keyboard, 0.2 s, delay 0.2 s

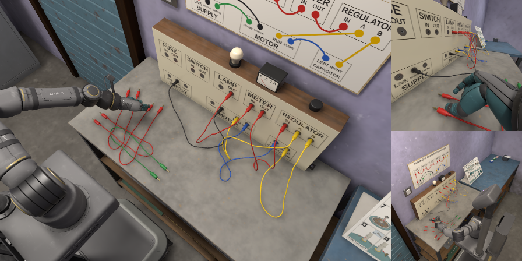R -209 867 634, 35 74 57, 85 0 -52, 15, tips 12 20 104, 13 59 105, 5 36 62. Base. Camera 1739, 0 86 51, 100 0 0

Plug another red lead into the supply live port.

> d3 f20 w7
